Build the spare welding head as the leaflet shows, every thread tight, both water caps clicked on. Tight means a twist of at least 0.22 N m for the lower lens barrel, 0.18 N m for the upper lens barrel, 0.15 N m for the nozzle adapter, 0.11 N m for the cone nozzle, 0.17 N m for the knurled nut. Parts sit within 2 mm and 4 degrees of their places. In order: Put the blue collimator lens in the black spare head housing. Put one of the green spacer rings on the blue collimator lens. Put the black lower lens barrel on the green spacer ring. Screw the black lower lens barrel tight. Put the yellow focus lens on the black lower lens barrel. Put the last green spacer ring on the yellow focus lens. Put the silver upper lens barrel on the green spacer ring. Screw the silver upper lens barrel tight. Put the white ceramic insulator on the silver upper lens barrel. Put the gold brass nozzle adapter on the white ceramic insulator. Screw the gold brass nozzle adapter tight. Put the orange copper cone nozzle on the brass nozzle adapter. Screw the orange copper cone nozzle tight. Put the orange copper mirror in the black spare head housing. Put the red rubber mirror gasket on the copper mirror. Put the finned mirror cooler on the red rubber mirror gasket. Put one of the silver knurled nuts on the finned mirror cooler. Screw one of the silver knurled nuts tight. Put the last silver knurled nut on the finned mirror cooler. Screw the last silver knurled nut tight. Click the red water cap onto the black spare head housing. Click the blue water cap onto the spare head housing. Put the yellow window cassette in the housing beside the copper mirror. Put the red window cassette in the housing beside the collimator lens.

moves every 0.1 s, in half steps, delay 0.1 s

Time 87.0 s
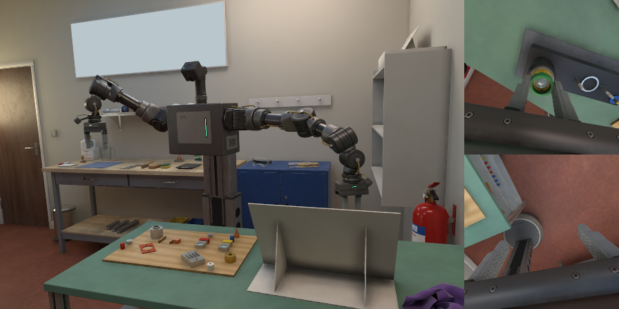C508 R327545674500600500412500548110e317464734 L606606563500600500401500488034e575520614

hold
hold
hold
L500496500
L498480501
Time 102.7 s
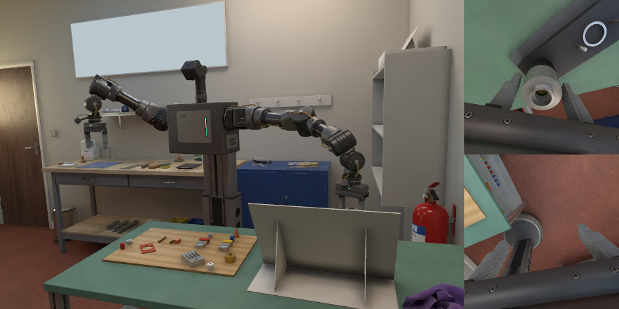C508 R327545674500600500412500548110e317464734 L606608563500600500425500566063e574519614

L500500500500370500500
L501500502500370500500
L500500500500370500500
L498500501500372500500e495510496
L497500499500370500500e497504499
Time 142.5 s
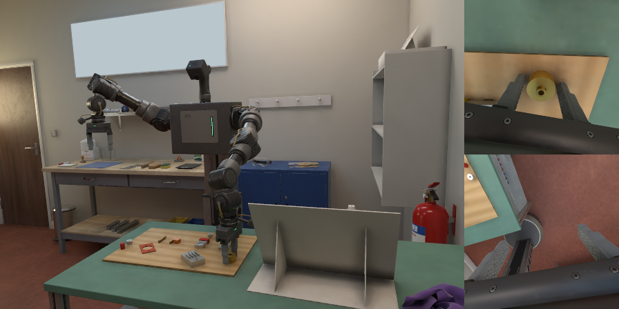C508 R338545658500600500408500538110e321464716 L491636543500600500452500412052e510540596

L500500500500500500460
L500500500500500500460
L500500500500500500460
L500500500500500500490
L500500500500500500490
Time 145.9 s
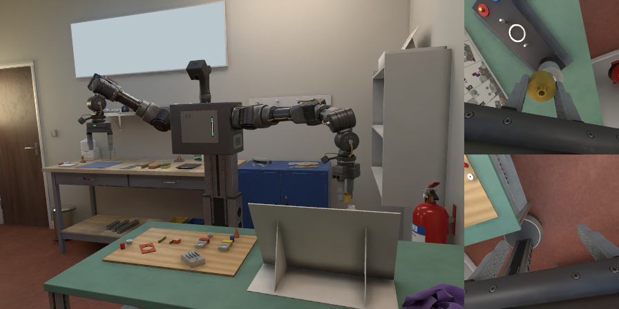C508 R338545658500600500408500538110e321464716 L602590562499600500579501562039e586509619

L511516502500490500500
L501506502
hold
hold
hold
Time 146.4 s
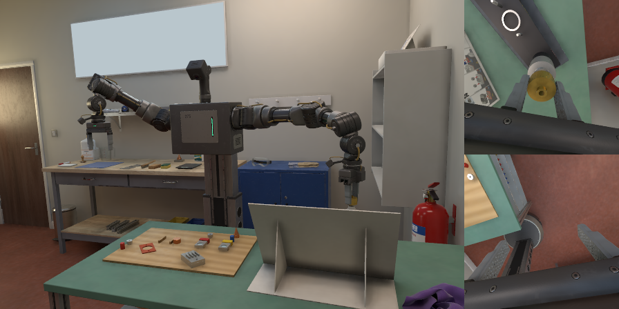C508 R338545658500600500408500538110e321464716 L606593563500600500573500569039e585511619

L500504500
L500510500
L500518500
L498524501
L498518501
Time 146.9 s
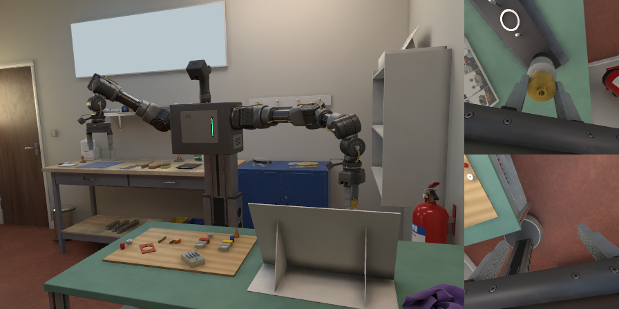C508 R338545658500600500408500538110e321464716 L606596563500600500573500568039e585512618

L500510500
L500502500
L500502500
L498506501
L500508500
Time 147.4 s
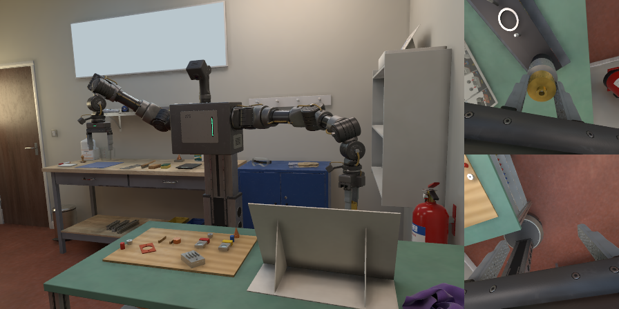C508 R338545658500600500408500538110e321464716 L606598563500600500573500568039e585514618

L500506500
hold
hold
L500502500500548500500
L500502500500596500500
L500502500500624500500e501486502
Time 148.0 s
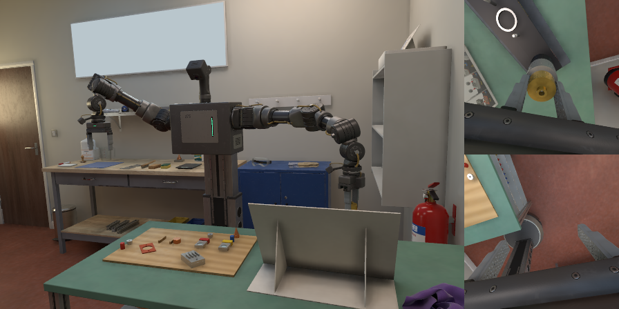C508 R338545658500600500408500538110e321464716 L606599563500600500579500562039e585514618

L498502501500626500500
L498502501500624500500
L498502501500626500500e499502503
L498502501500628500500
L498502501500626500500
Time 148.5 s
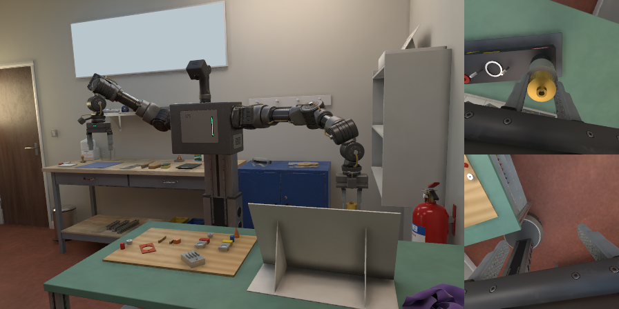C508 R338545658500600500408500538110e321464716 L606599563500600500592500462039e585512618

L498502501500628500500e501504502
L500502500500626500500
L500502500500626500500
L500502500500626500500e502498499
L500502500500628500500
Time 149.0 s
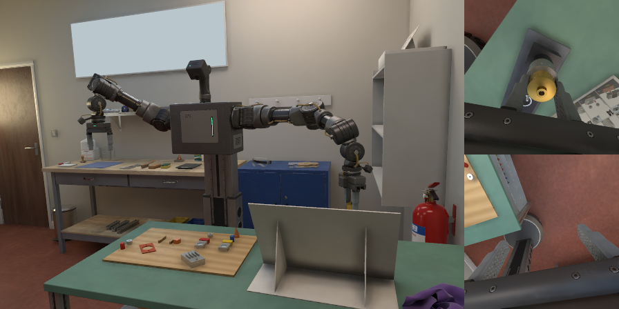C508 R338545658500600500408500538110e321464716 L606599563500600500512500401039e585512618

L500502500500628500500e498504501
L500502500500626500500
L500502500500624500500
L500502500500626500500e502504499
L500502500500626500500
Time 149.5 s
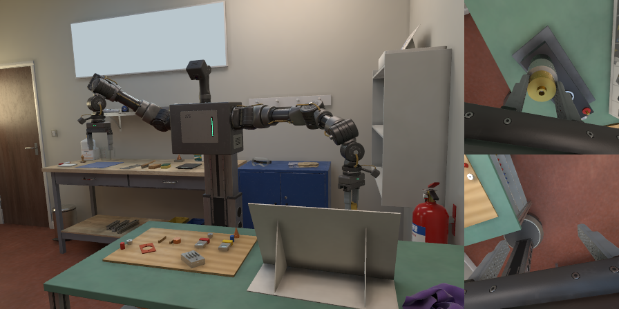C508 R338545658500600500408500538110e321464716 L606599563500600500419500442039e585511618

L500502500500628500500
L500502500500626500500e500500500
L500502500500628500500
L500502500500628500500e498506501
L500502500500628500500
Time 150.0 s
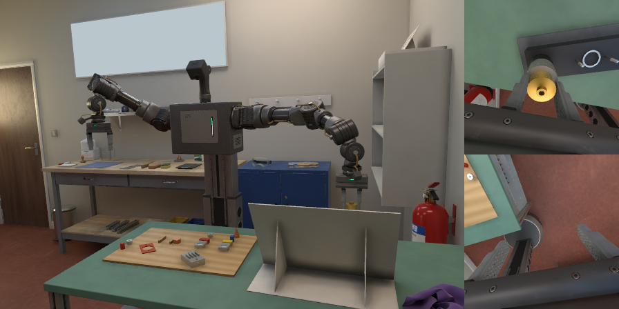C508 R338545658500600500408500538110e321464716 L606599563500600500410500543039e585512618

L500502500500620500500
L500502500500584500500
L500502500500546500511
L500502500500516500500
hold
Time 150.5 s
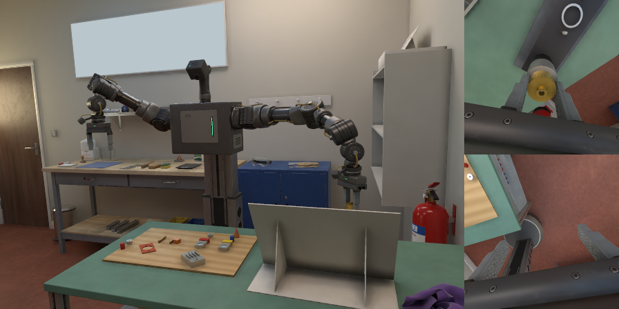C508 R338545658500600500408500538110e321464716 L606599563500600500469500595039e585511618

hold
L500500500500492500500
L498498501500450500500
L498498501500406500500
L501500502500378500500
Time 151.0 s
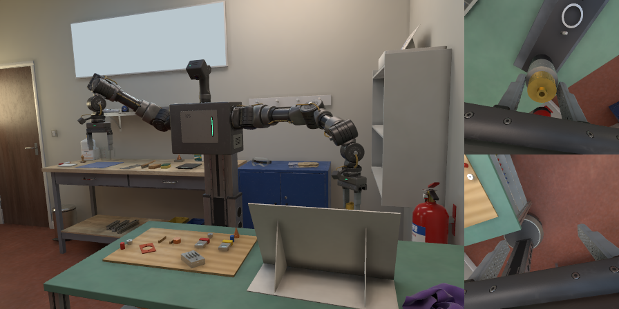C508 R338545658500600500408500538110e321464716 L606600563500600500461500592050e585511618

L502500499500372500500
L500500500500370500500
L500500500500370500500
L501500502500368500500
L500500500500370500500
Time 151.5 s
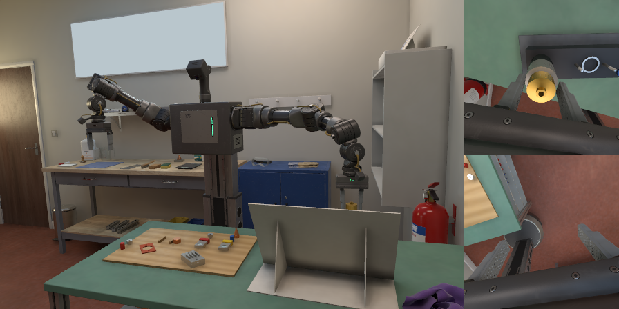C508 R338545658500600500408500538110e321464716 L606600563500600500401500511050e584515618

L498500501500370500500e503504501
L500500500500372500500
L500500500500372500500e501498502
L500500500500370500500
L498498501500370500500e504496502
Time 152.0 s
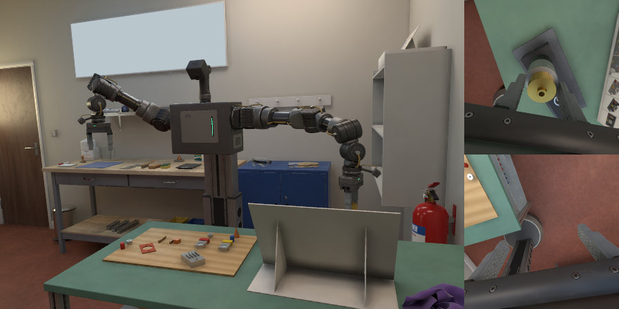C508 R338545658500600500408500538110e321464716 L606600563500600500445500416050e584516618

L501500502500370500500
L498498501500370500500e502498499
L500500500500370500500
L499500498500370500500e499498498
L500502500501372502500
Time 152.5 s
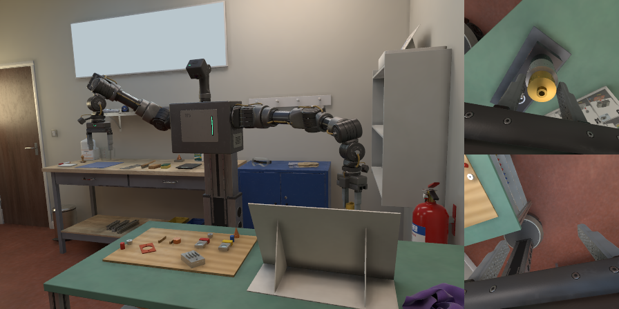C508 R338545658500600500408500538110e321463716 L606599563500600499549499413050e585516618

L498498501501370502500e499496498
L498498501500368500500
L498500501500370500500e504496502
L501500502500370500500
L500498500500370500500e499500498
